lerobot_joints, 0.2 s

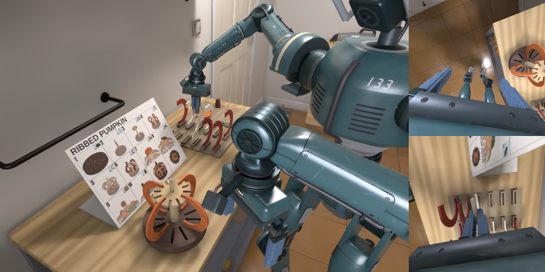R joints 51 118 -83 106 -72 54 123, 222 -578 191, 12 8 -99, 62 -78 1, 6. L joints 91 29 -78 93 -89 102 -116, 476 109 327, 0 0 -100, 0 -100 0, 110. Torso joints 470. Base. Camera 686 334 719, -41 -73 -54, -87 49 -1
{"right_j1.pos": 51.4, "right_j2.pos": 118.3, "right_j3.pos": -82.9, "right_j4.pos": 105.9, "right_j5.pos": -71.5, "right_j6.pos": 53.9, "right_j7.pos": 123.0, "right_grip.pos": 5, "left_j1.pos": 90.6, "left_j2.pos": 29.4, "left_j3.pos": -78.1, "left_j4.pos": 93.1, "left_j5.pos": -88.8, "left_j6.pos": 102.1, "left_j7.pos": -116.1, "left_grip.pos": 100, "t1.pos": 469.5, "forward.pos": 0.0, "left.pos": 0.0, "turn_left.pos": 0.0}

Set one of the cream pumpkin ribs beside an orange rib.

{"right_j1.pos": 51.1, "right_j2.pos": 116.4, "right_j3.pos": -75.4, "right_j4.pos": 113.0, "right_j5.pos": -77.5, "right_j6.pos": 58.8, "right_j7.pos": 117.7, "right_grip.pos": 0, "left_j1.pos": 90.5, "left_j2.pos": 29.4, "left_j3.pos": -78.2, "left_j4.pos": 93.1, "left_j5.pos": -88.9, "left_j6.pos": 102.0, "left_j7.pos": -116.1, "left_grip.pos": 100, "t1.pos": 470.4, "forward.pos": -0.1, "left.pos": -0.1, "turn_left.pos": 0.0}
